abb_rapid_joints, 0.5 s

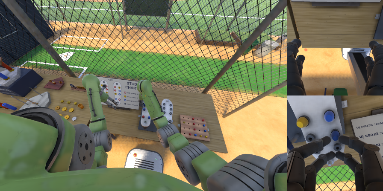R joints -34 22 11 76 128 129 85, 517 72 207, 14 -2 -99, 16 99 0, 14, tips 18 -15 144, 18 14 144, -18 7 145, -18 -8 145. L joints 26 -31 77 70 68 -158 133, 397 352 286, 0 0 -100, 0 -100 0, 126, tips 18 74 147, 18 -74 147, -18 -74 147, -18 74 147. Torso joints 822. Base. Camera 104 14 917, 56 10 -83, 18 -98 0
T_ROB_R: MoveAbsJ [-34.3,21.9,11.0,76.4,127.9,129.3,85.3], vmax, fine, tool0;
T_ROB_R: g_MoveTo 13.7;
T_ROB_R: Set_thumb [18.1,-15.4,143.5];
T_ROB_R: Set_index [18.4,14.3,144.5];
T_ROB_R: Set_middle [-18.4,7.4,145.2];
T_ROB_R: Set_ring [-18.4,-7.7,145.3];
T_ROB_L: MoveAbsJ [25.9,-30.9,77.5,69.9,68.5,-157.8,132.6], vmax, fine, tool0;
T_ROB_L: g_MoveTo 126.1;
T_ROB_L: Set_thumb [18.4,74.0,146.6];
T_ROB_L: Set_index [18.4,-74.1,146.5];
T_ROB_L: Set_middle [-18.4,-74.1,146.5];
T_ROB_L: Set_ring [-18.4,74.1,146.5];
Set_torso [822.1];
Set_base [0.0,0.0,0.0];

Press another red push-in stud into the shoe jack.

T_ROB_R: MoveAbsJ [-27.6,14.2,20.7,82.8,118.1,143.9,67.7], vmax, fine, tool0;
T_ROB_R: g_MoveTo 23.3;
T_ROB_R: Set_thumb [18.1,-19.2,146.0];
T_ROB_R: Set_index [18.4,19.3,146.3];
T_ROB_R: Set_middle [-18.4,19.2,145.9];
T_ROB_R: Set_ring [-18.4,-20.0,146.3];
T_ROB_L: MoveAbsJ [25.8,-31.0,77.5,69.9,68.5,-157.8,132.6], vmax, fine, tool0;
Set_base [-0.1,-0.1,0.0];
